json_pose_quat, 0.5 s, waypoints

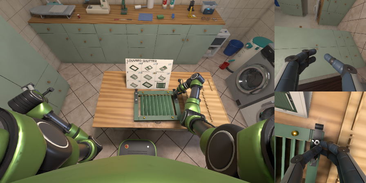R 573 -362 80, 13 0 -99, 29 -96 4, 0, tips 0 -4 145, 12 7 146, -12 5 145. L 391 589 423, 64 72 -26, -20 -17 -96, 20, tips 0 19 146, 12 -18 147, -12 -18 147. Base. Camera 100 1 931, 49 1 -87, 2 -100 0
{"right": {"position": [0.573, -0.362, 0.080], "rotation": [0.009, 0.987, 0.148, 0.066], "gripper": 0.000, "thumb": [0.000, -0.004, 0.145], "index": [0.012, 0.007, 0.146], "middle": [-0.012, 0.005, 0.145]}, "left": {"position": [0.391, 0.589, 0.423], "rotation": [0.573, -0.736, 0.298, -0.205], "gripper": 0.020, "thumb": [0.000, 0.019, 0.146], "index": [0.012, -0.018, 0.147], "middle": [-0.012, -0.018, 0.147]}, "base": [0.000, 0.000, 0.000]}

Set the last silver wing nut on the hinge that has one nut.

{"right": {"position": [0.573, -0.361, 0.066], "thumb": [0.000, 0.002, 0.142], "index": [0.012, -0.002, 0.143], "middle": [-0.012, 0.003, 0.144]}, "left": {"position": [0.391, 0.589, 0.422]}}
